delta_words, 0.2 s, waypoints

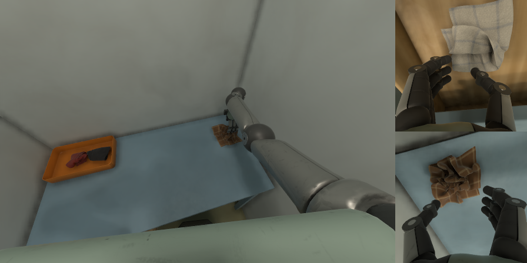R 208 710 595, -1 100 -3, 15 -2 -99, 83, tips 0 -51 145, 23 50 147, 0 49 147, -23 50 146. L -313 901 -57, 2 100 1, -100 2 -3, 38, tips 0 29 145, 23 -27 147, 0 -27 146, -23 -27 146. Base. Head -6 53. Camera 1649, 0 80 60, 100 0 0

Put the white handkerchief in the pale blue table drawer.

R right 0 open 1t500500500i500500500m500500500r500500500 L left 6 down 9 away 5 ccw 8 close 1t500500500i500500500m500500500r500500500 B500500500
